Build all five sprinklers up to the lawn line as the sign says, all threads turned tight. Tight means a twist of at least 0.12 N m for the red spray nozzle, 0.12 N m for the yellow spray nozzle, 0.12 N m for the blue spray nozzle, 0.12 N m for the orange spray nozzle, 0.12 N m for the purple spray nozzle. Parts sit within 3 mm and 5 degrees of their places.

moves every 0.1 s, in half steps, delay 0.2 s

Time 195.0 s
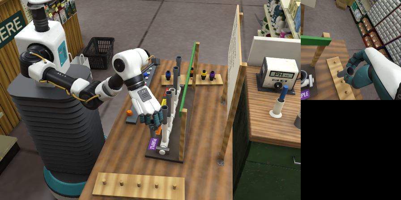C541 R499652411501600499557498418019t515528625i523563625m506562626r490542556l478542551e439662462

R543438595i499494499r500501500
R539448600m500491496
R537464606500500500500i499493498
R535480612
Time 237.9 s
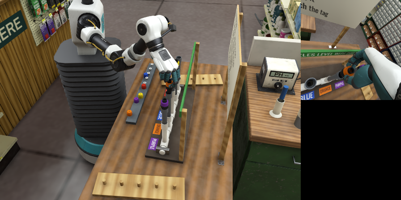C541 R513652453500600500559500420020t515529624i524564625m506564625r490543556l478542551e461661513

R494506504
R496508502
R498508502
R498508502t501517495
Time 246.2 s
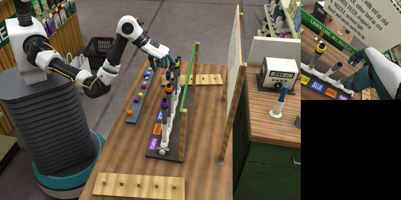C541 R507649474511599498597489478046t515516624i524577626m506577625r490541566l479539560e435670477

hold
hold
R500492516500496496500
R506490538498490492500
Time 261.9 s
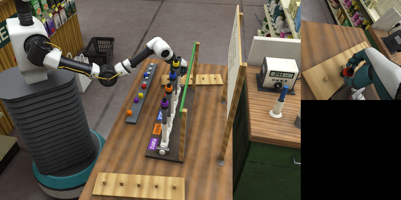C541 R531710547500600500589500545024t514524625i524564625m506563625r490540566l478539559e437692526

Rt501514497m500498498
R496488500t501513497i499492498m500495498r500500497
R496472500r500500497l501500498
R498446500t502513497r500500497l501501498
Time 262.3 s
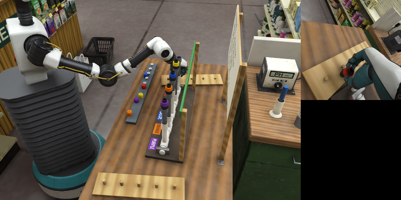C541 R531709547500600500589500545021t514527624i524563626m506563625r490540563l479539556e437691526

R496420498t502514497r500500497l500500498
R494402496i498491497r500500497l500500498
R494392496t502514496l500500498
R492388492r500501498l500501498
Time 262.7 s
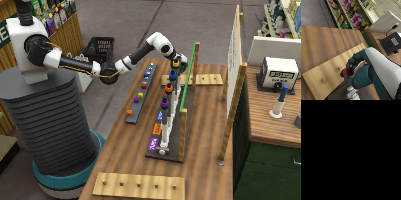C541 R531696546500600500589500545020t514527624i524563626m506563625r490540559l479540554e440685527

R490390486t502515496m500494498
R490390476r499501499l500501499
R490392468i498490497r499501499l500501499
R487394460t502516496
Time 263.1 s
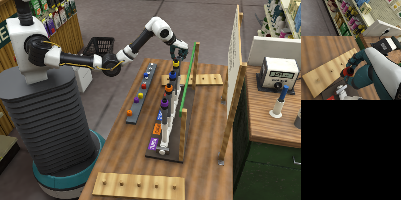C541 R530674543500600500589500545020t514527624i524563626m506563625r490541557l479541552e445672528

R487398456
R489410450m500494497r500502499
R491424444t502517495
R493448440i498489496
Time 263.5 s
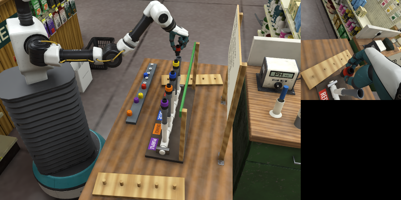C541 R528657536500600500589500545020t514527624i524563626m506563625r490541557l478541551e447657526

R497476438
R499500448
R500514464
R498516484
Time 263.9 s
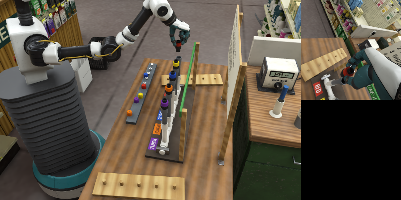C541 R528649522500600500589500545020t514527624i524562626m506563625r490543556l478541551e448651519

hold
hold
hold
hold
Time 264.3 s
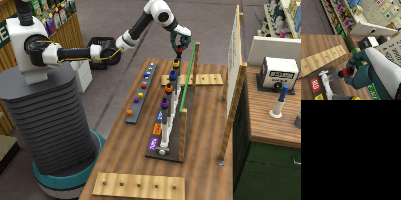C541 R529651520500600500589500545020t514527624i524562626m506563625r490543556l478541551e448653517

R496496500
R496500500504500500500
R496502500506500502500
R496506500506500502500
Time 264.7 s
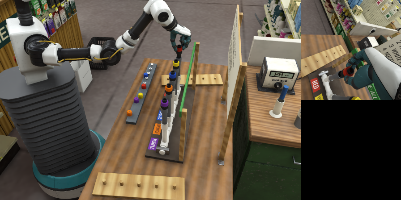C541 R529651520500600501589500545020t514527624i524562626m506563625r490543556l478541551e448653517

R496508502
R496510502
R496508502
R496506500
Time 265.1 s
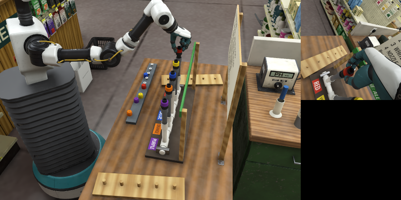C541 R529654520499600503589499545020t514527624i524562626m506563625r490543556l478541551e448655516

R496508500
R496510502
R496508502
R496508502
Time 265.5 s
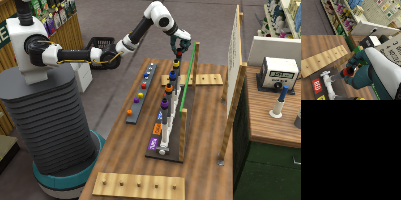C541 R529656520499600503589499545020t514527624i524562626m506563625r490543556l478541551e448658515

R496508500t503517495m499494498
R496510502
R498496502
hold
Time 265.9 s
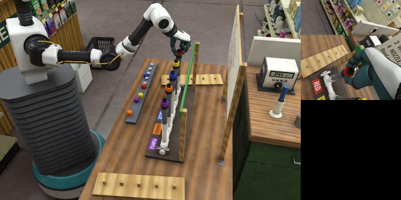C541 R528657520500600503589499545020t514527624i524562625m506563624r490543556l478541551e447659514

hold
hold
hold
hold
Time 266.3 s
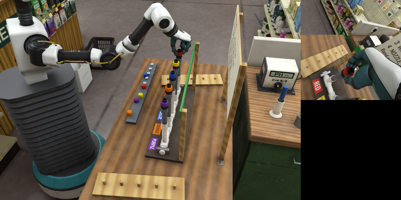C541 R529657520499600503589499545020t515527624i524562625m506563625r490543556l478541551e448658515

R496500500t503521494i498487496m500493498
R496502500t504531488i497482493m500488495
R496510500t505533487i497481492m500487494
R496518502i496480492
R496524502
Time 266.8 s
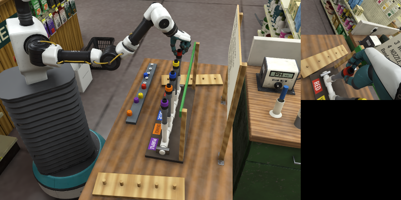C541 R529657520500600503589499545019t515528624i525562625m506562624r490543556l478541551e447659515

R498532502
R498532500t504533486i497482493m500486494
hold
hold
